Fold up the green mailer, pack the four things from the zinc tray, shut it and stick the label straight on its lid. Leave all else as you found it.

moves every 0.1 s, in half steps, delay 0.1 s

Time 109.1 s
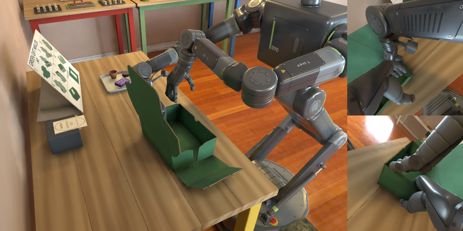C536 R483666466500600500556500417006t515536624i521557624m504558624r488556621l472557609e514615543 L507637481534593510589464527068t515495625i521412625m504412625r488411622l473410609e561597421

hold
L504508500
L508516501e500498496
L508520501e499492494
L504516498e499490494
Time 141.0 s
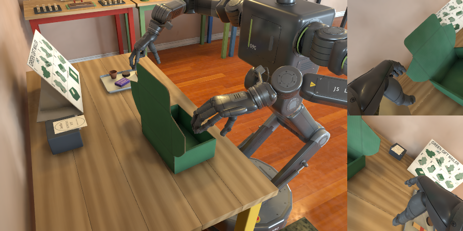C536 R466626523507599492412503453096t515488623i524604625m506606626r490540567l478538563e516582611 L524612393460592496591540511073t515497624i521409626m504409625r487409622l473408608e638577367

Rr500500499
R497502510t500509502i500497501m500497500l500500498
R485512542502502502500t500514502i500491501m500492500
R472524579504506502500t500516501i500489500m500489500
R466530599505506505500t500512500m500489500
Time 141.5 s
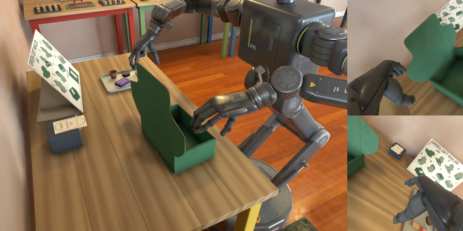C536 R465627526507600493412503453092t515495624i524600626m506603626r490540566l478539560e518581613 L524612393460592496591540511073t515497624i521409626m504409625r487409622l473408608e638577367

R464530600505506505500t500510500m500488500l501500500
R464530598505506505500t500512500i500495499m500488500
R462530600505508505500t500514500i500489500m500488500
R464530598505508505500t500512500i500488500m500488500
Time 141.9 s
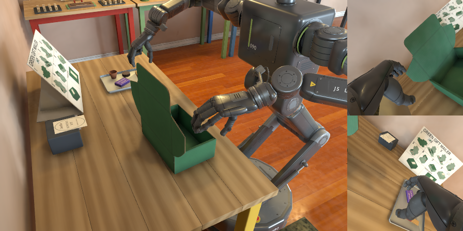C536 R458634547504600496409502457065t515510625i524591625m506588626r490540566l479539560e528573619 L524612393460592496591540511073t515497624i521409626m504409625r487409622l473408608e638577367

R464530594503506504500t500503500i500488500m500488500
R469538587504506502500t500502500i500490500m500495500
R475546570504504502500t500501500i500495500m500496500
R485560539t500499500i500499500
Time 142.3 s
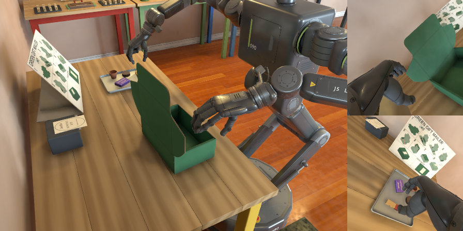C536 R451641566501600499408500462041t515519625i524576625m506574626r490540566l479539560e533568621 L524612393460592496591540511073t515497624i521409626m504409625r487409622l473408608e638577367

R492564515t500507499i500497500m500494499r500500499l500500499
R498544502t500501500i500499500m500499500r500499500l500501500
Rt500508499i500496500m500497499r500500499l500500499
Rt500498500i500499500m500502500r500500501l500500501
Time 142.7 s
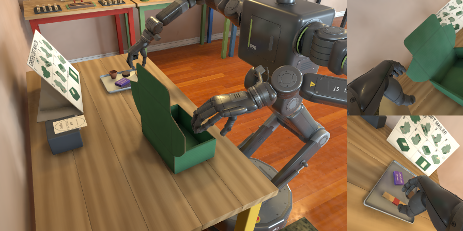C536 R449652572501600500407500462033t515523624i524573625m506570625r490540565l479539559e531571620 L524612393460592496591540511073t515497624i521409626m504409625r487409622l473408608e638577367

hold
R500498498i500501500
hold
R501502492
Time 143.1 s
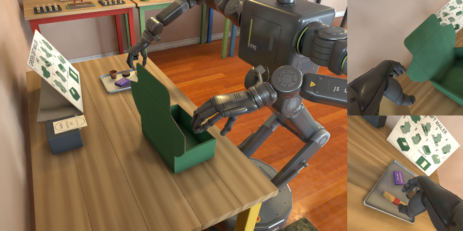C536 R449652572500600500407500462035t515522624i524572625m506572625r490540566l479539560e531571620 L524612393460592496591540511073t515497624i521409626m504409625r487409622l473408608e638577367

R511508475
R519518462
R516534468
R506546483
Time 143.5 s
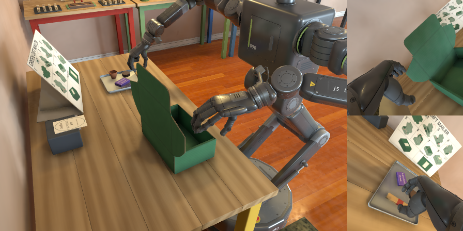C536 R451654568500600500407500462036t515521624i524572625m506572625r490540566l479539560e530572619 L524612393460592496591540511073t515497624i521409626m504409625r487409622l473408608e638577367

R500546496
R500536500t500504500i500496500m500497500
R500524500t500505500i500495500m500495500
R500514500t500505500i500495500
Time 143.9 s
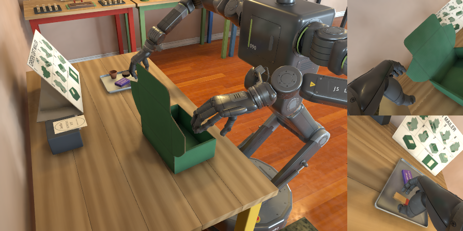C536 R452663566500600500407500463035t515522624i524572625m506572625r490540566l479539560e527576618 L524612393460592496591540511073t515497624i521409626m504409625r487409622l473408608e638577367

R500506500t500504500i500495500m500495500
Rt500504500i500495500m500495500
Rt500504500i500495500
Rt500504500i500494500m500495500
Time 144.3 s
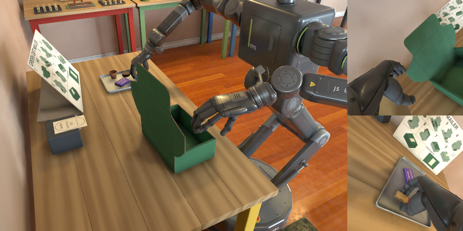C536 R452665566500600500407500463023t515527624i524565626m506565625r490540566l479539560e526577618 L524612393460592496591540511073t515497624i521409626m504409625r487409622l473408608e638577367

Rt500504500i500494500m500495500
Rt500504500i500494500
Rt500501500i500498500m500500499
Rt501507498i499497499m500498499r500500499l500500499
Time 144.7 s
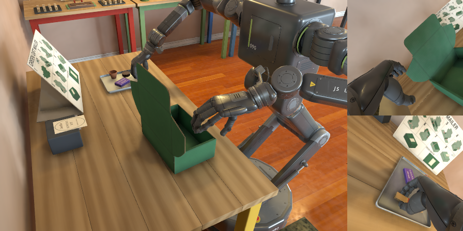C536 R452665566500600500407500462016t515530625i524560626m506561626r490540566l479539560e526577618 L524612393460592496591540511073t515497624i521409626m504409625r487409622l473408608e638577367

Rt501513496i499495497m500496498r500500497l501500497
Rt501516495i499493497m500494498
Rt501514496r500500497
Rt501514496i498491497m499493497r500500497l501500497
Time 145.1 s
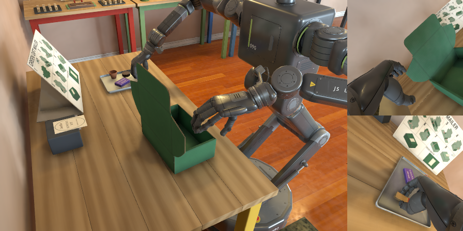C536 R452665566500600500407500463014t515532624i524560626m507561625r490540564l479539557e526577618 L524612393460592496591540511073t515497624i521409626m504409625r487409622l473408608e638577367

Rr500500497
Rr500500497
Rr500500497l500500498
R500488498
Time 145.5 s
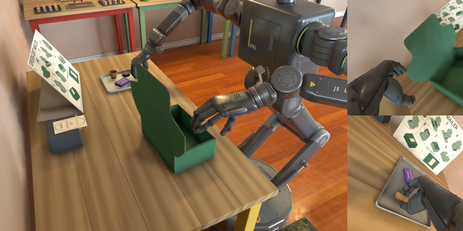C536 R452665566500600500407500463014t515531624i524560625m506561625r490540560l479539555e526577618 L524612393460592496591540511073t515497624i521409626m504409625r487409622l473408608e638577367

R500472498r500501497l500501498
R498446498
R500422498
R506416485r499501499l500501499
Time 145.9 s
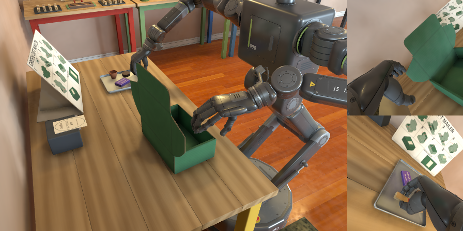C536 R452658566500600500407500463014t515531624i524560625m506561625r491541558l479540552e528574619 L524612393460592496591540511073t515497624i521409626m504409625r487409622l473408608e638577367

R514424463
R524450436500498500500
R531472413m500494498r500501499l500501499
R537488398500496500500
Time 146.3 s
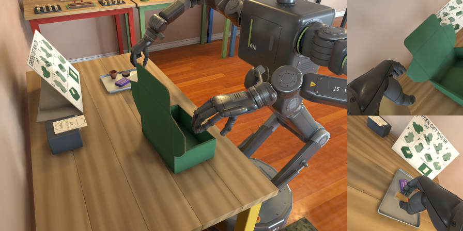C536 R455645557500600500408500462014t515531624i524560625m506560625r490541557l479541552e530571620 L524612393460592496591540511073t515497624i521409626m504409625r487409622l473408608e638577367

R539492394500496500500
R539492392500496500500
R539492394500496498500
R539492394500496498500e443552457
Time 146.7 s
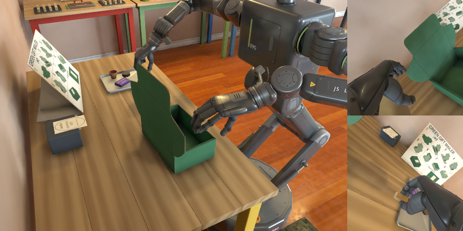C536 R463643536500600500408500460014t515531624i524559625m506561625r490542556l478542551e523579616 L524612393460592496591540511073t515497624i521409626m504409625r487409622l473408608e638577367

R539494396500496500500
R539492394500496500500
R541494394500496500500
R539492396500496500500
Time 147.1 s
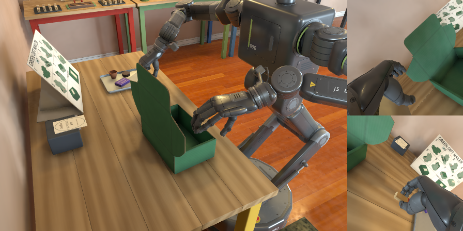C536 R471642515500600500410500457014t515531624i524559625m506561625r490542556l478542551e511590605 L524612393460592496591540511073t515497624i521409626m504409625r487409622l473408608e638577367

R539492396500496500500
R538492398500496500500
R541492396500496500500
R541492394500496500500e457532386
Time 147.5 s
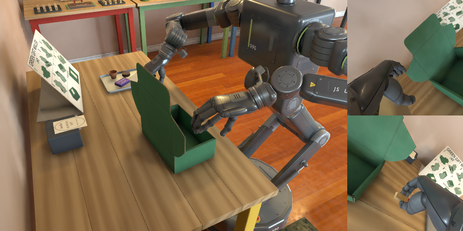C536 R479640493500600500411500455014t515531624i524559625m506560625r490542556l478542551e500601586 L524612393461592496591540511073t515497624i521409626m504409625r487409622l473408608e638577367

R539490396500496500500e466522385
R541492396500496500500e474518382
R541492396500496500500
R540492398
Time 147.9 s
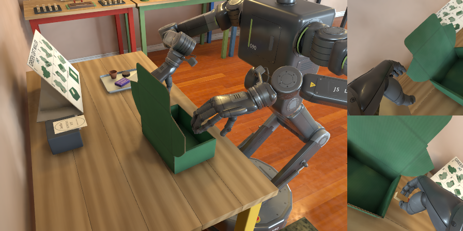C536 R487639472500600501412500452014t515531624i524559625m506560625r490542556l478542551e492607563 L524612393461592496591540511073t515497624i521409626m504409625r487409622l473408608e638577367

R540492398498496500500
R538492398498496500500
R538492398500496500500e509494388
R540490398500496500500e515488391
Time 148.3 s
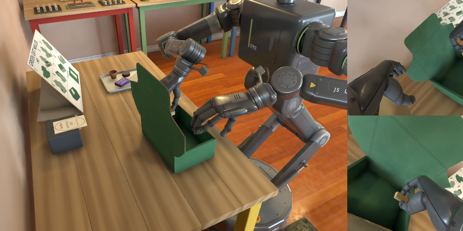C536 R495638451500600500413501450014t515531624i524559625m506560625r490542556l478542551e492610539 L524612393461592496591540511073t515497624i521409626m504409625r487409622l473408608e638577367

R540490398498496502500e523488396
R538498404498496502500e530494405
R532510417e530498421
R523514442498498500500
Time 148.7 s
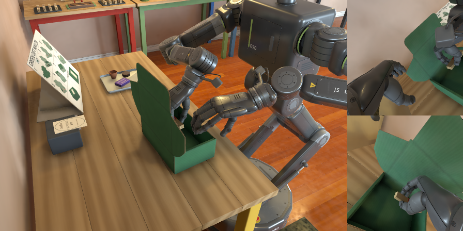C536 R502637430500600501415500448014t515531624i524559625m506560625r490542556l478542551e496607518 L524612393461592496591540511073t515497624i521409626m504409625r487409622l473408608e638577367

R511508475
hold
hold
hold
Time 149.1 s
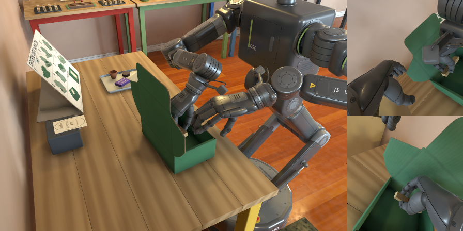C536 R505639425500600500415500448014t515531624i524559625m506560625r490542556l478542551e499608511 L524612393460592496591540511073t515497624i521409626m504409625r487409622l473408608e638578367

hold
hold
R502496504
hold
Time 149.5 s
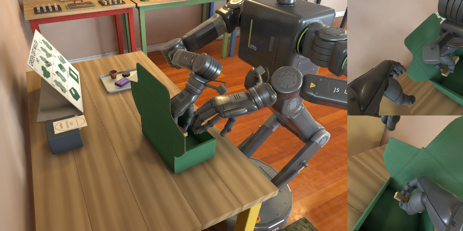C536 R505639425500600500415500447014t515531624i524559625m506560625r490542556l478542551e499608511 L524612393460592496591540511073t515497624i521409626m504409625r487409622l473408608e638578367

hold
hold
R500532502
R500566502
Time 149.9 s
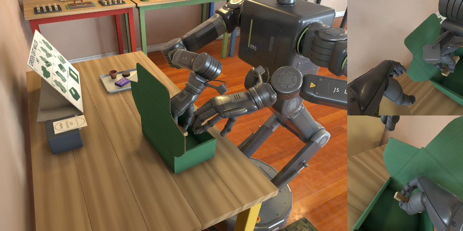C536 R505639425500600500415500447014t515531624i524559625m506560625r490542556l478542551e499608511 L524612393461592496591540511073t515497624i521409626m504409625r487409622l473408608e638578367

R502590504
R502584502e515534510
R502576502e513528508
R500562502500500500500e511522505
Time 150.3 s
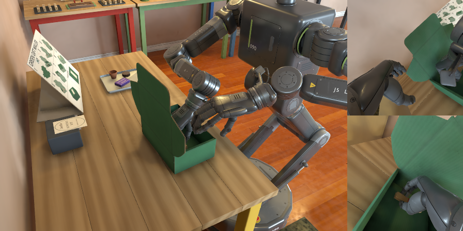C536 R505656425500600500415500447014t515531624i524559625m506560625r490542556l478542551e502615514 L524612393460592496591540511073t515497624i521409626m504409625r487409622l473408608e638578367

R500546504
R500528502t501511497i499494498m500495498r500501500
R502512502t500504499i500498499m500498499
Rt500499500i500501500m500501500r500499500
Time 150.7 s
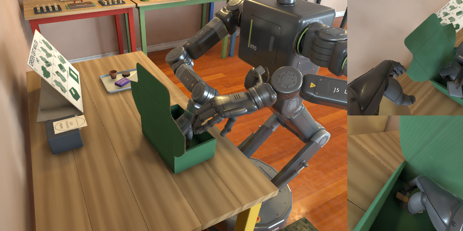C536 R505665425500600500415500448014t515531624i524560625m506560625r490542556l478542551e503618515 L524612393460592496591540511073t515497624i521409626m504409625r487409622l473408608e638577367

Rt500499500i500501500m500502500r500499500
R500498502t500498500i500502500m500502500
Rt500498500i500503500m500503500
Rt500495500i500507500m500506500r500500501l500499501
R500498502t500495500i500507500m500506500r500498503
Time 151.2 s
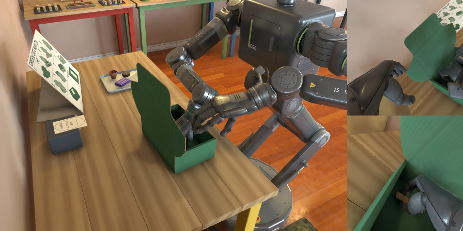C536 R505665425500600500415500448019t515529624i524562625m506563625r490541556l478542551e504619515 L524612393460592496591540511073t515497624i521409626m504409625r487409622l473408608e638577367

Rt500497500r500499506l501498505
Rr500499504l501499504
Rr500500503l501498504
Rr500500502l500499504
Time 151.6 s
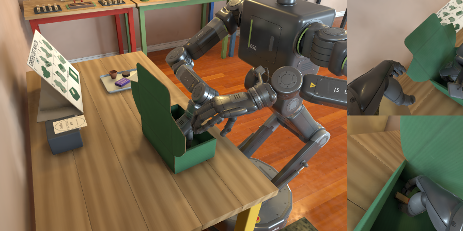C536 R505665425500600500415500448029t515524624i524569625m506569625r490540561l479540555e504619515 L524612393460592496591540511073t515497624i521409626m504409625r487409622l473408608e638577367

Rr500500502l500500504
Rr500500502
Rr500500502
Rr500500502
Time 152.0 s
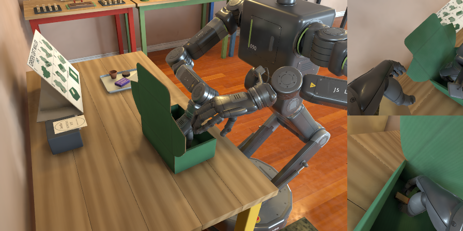C536 R505665425500600500415500448029t515524624i524569625m506569625r490540564l479539559e504619515 L524612393460592496591540511073t515497624i521409626m504409625r487409622l473408608e638577367

R500488502
R500468502r500500501
R500440502
R502414502
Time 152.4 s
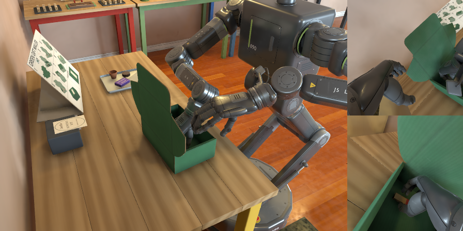C536 R505661425500600500415500448029t515524624i524569625m506569625r490540566l479539560e503618515 L524612393460592496591540511073t515497624i521409626m504409625r487409622l473408608e638577367

R501400506e481456488
R500396516e477452493
R498408536500502500500t500495500i500506500m500506500e475460509
R497426562500506500500t500489500i500511500m500511500e472472529
